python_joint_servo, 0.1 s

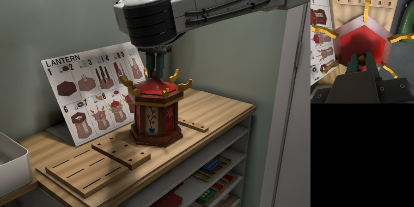R joints -63 77 91 108 -77 -93 30, 743 52 228, 0 0 -100, -97 -26 0, 20. Torso joints 523. Base. Camera 91 784 527, 62 -69 -38, -75 -66 -1
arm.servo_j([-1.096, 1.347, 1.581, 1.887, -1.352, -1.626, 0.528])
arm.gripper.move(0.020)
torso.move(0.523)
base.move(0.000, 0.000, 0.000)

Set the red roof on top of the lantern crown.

arm.servo_j([-1.096, 1.344, 1.583, 1.885, -1.350, -1.624, 0.529])
arm.gripper.move(0.060)
